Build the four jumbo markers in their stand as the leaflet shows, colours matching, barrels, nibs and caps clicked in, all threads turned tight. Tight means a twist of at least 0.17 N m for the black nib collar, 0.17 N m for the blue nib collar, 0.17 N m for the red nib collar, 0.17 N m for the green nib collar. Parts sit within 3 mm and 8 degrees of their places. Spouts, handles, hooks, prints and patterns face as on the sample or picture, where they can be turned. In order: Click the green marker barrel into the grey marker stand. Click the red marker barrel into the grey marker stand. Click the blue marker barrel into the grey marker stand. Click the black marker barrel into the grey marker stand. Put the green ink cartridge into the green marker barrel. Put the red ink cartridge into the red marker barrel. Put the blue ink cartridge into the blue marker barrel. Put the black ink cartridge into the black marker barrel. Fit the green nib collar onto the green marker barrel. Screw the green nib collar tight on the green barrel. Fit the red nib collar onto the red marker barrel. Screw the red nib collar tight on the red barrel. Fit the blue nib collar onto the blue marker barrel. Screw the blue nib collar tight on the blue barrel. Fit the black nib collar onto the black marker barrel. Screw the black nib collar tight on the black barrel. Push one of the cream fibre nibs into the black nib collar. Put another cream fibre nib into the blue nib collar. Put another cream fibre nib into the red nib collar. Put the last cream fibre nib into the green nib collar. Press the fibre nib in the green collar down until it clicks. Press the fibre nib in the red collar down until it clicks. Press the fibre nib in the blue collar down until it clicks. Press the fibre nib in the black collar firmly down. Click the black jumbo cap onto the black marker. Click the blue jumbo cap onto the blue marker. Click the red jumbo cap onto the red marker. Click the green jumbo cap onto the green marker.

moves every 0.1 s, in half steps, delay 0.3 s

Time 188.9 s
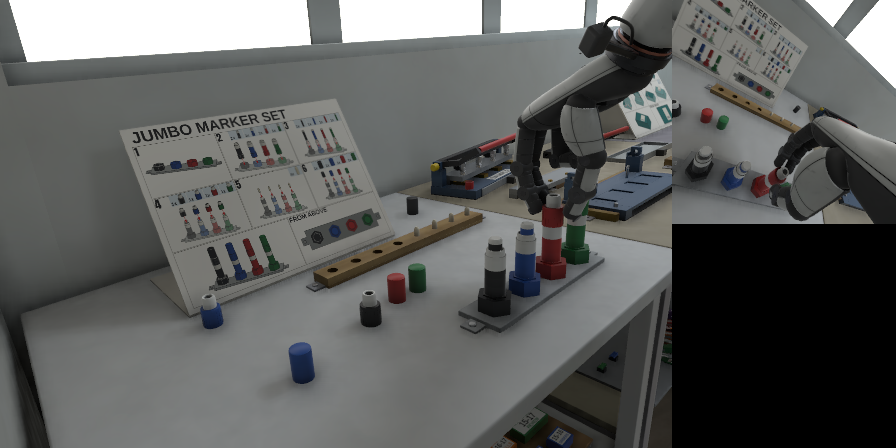C518 R571550399501600500454500589028t521542676i534591678m509591678r486557594l470556584e639467283

R502500501499458502500
R500500503499454502500
R502500501499450502500
R500502503499446502500
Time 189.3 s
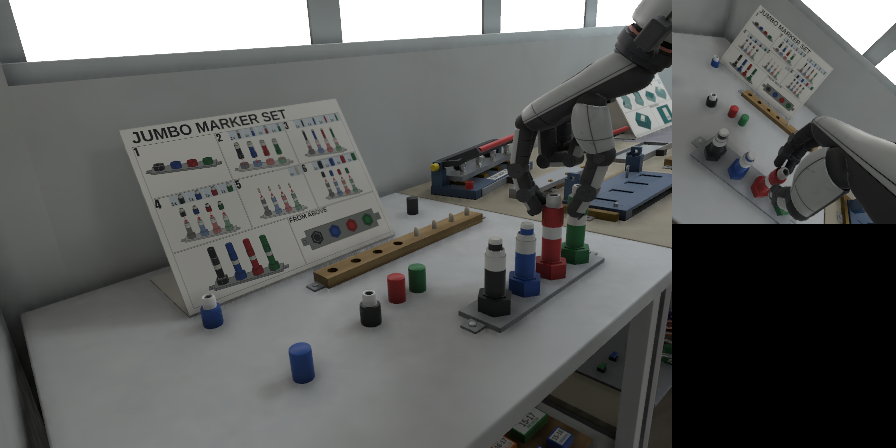C518 R572550399502600501428501569028t521542676i534591678m509591678r486557594l470556584e634466286

R502502501498446503500
R502504501496444502500
R502504501497448500500
R500504503497470500500
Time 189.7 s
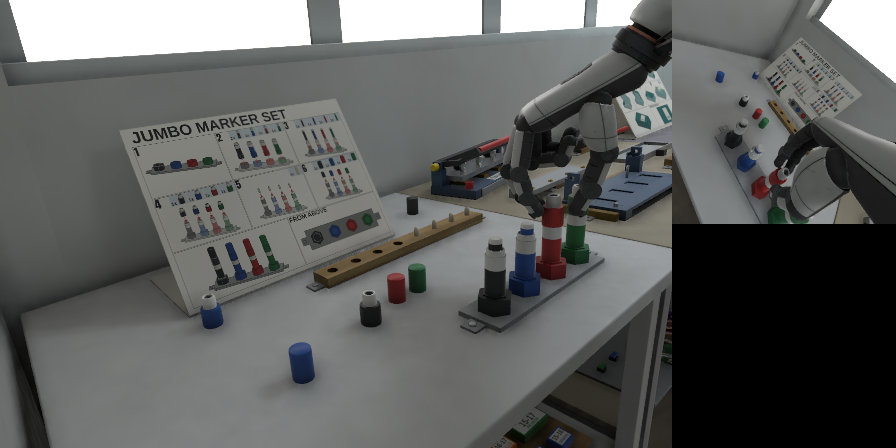C518 R571550400501600502407500536028t521542676i534591678m509591678r486557594l470556584e629464296

R502502501
hold
R501500498500500500500
hold
